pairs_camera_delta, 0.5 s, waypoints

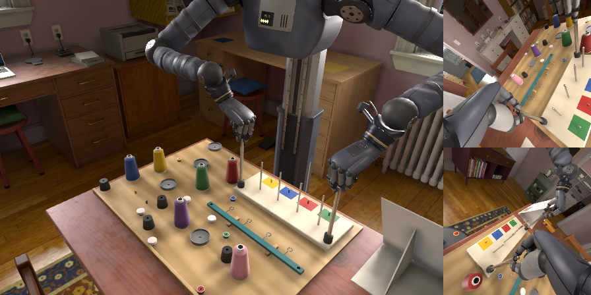R 65 -28 1054, 1 85 53, 86 26 -44, 0, tips 14 36 124, 16 56 126, 6 44 67, -10 40 59, -21 39 53. L 294 99 843, 1 85 52, 97 -15 22, 0, tips 15 -36 124, 16 -57 125, 7 -44 67, -10 -40 59, -21 -40 54. Base. Camera 746, -1 -85 -52

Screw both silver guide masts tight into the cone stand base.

R: position x=+1 y=+0 z=+0 rotation rx=+0.1 ry=+43.1 rz=+26.6 grip=+1 thumb thumb_x=+3 thumb_y=+12 thumb_z=-4 index index_x=+2 index_y=-12 index_z=-5 middle middle_x=+0 middle_y=+1 middle_z=-4 ring ring_x=-1 ring_y=+2 ring_z=-2 little little_x=+0 little_y=+1 little_z=-2 | L: position x=+0 y=+1 z=-2 rotation rx=+0.6 ry=+43.1 rz=+26.6 thumb thumb_x=+1 thumb_y=-11 thumb_z=-4 index index_x=+2 index_y=+11 index_z=-4 middle middle_x=+0 middle_y=+0 middle_z=-4 ring ring_x=-1 ring_y=-2 ring_z=-3 little little_x=+0 little_y=-1 little_z=-2 | base forward=+0 left=+0 turn_left=+0.0
